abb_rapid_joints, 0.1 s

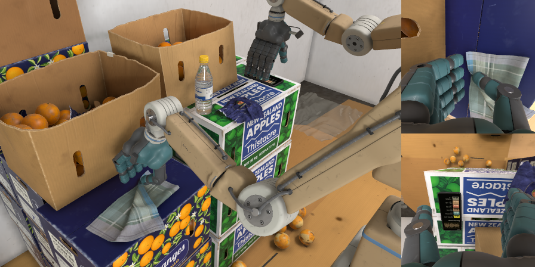R joints 59 22 49 20 -108 -87, 682 -311 1002, -1 0 -100, 0 100 0, 156, tips 0 -96 181, 43 93 184, 14 93 184, -14 93 184, -43 93 184. L joints 27 25 82 20 -84 14, 645 382 889, 39 7 -92, -90 -17 -40, 17, tips 0 23 180, 43 -20 184, 14 -20 184, -14 -20 184, -43 -20 184. Torso joints 585. Camera -17 809 1569, 57 -59 -57, -72 -70 0
T_ROB_R: MoveAbsJ [58.9,21.5,49.4,20.2,-108.2,-87.3], vmax, fine, tool0;
T_ROB_R: g_MoveTo 156.4;
T_ROB_R: Set_thumb [0.0,-95.9,180.6];
T_ROB_R: Set_index [42.7,93.0,183.6];
T_ROB_R: Set_middle [14.2,93.0,183.6];
T_ROB_R: Set_ring [-14.2,93.0,183.6];
T_ROB_R: Set_little [-42.7,93.0,183.6];
T_ROB_L: MoveAbsJ [26.7,25.5,81.6,20.2,-84.3,14.4], vmax, fine, tool0;
T_ROB_L: g_MoveTo 17.4;
T_ROB_L: Set_thumb [0.0,23.2,180.2];
T_ROB_L: Set_index [42.7,-19.9,183.6];
T_ROB_L: Set_middle [14.2,-19.9,183.6];
T_ROB_L: Set_ring [-14.2,-19.9,183.6];
T_ROB_L: Set_little [-42.7,-19.9,183.6];
Set_torso [584.9];

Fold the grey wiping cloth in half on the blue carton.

T_ROB_R: MoveAbsJ [58.9,21.5,49.5,20.2,-108.2,-87.3], vmax, fine, tool0;
T_ROB_R: Set_thumb [0.0,-95.8,180.6];
T_ROB_R: Set_index [42.7,92.8,183.7];
T_ROB_R: Set_middle [14.2,92.8,183.7];
T_ROB_R: Set_ring [-14.2,92.8,183.7];
T_ROB_R: Set_little [-42.7,92.8,183.7];
T_ROB_L: MoveAbsJ [21.3,27.1,91.8,20.3,-82.1,16.6], vmax, fine, tool0;
T_ROB_L: g_MoveTo 34.8;
T_ROB_L: Set_thumb [0.0,34.2,180.2];
T_ROB_L: Set_index [42.7,-30.9,183.6];
T_ROB_L: Set_middle [14.2,-30.9,183.6];
T_ROB_L: Set_ring [-14.2,-30.9,183.6];
T_ROB_L: Set_little [-42.7,-30.9,183.6];
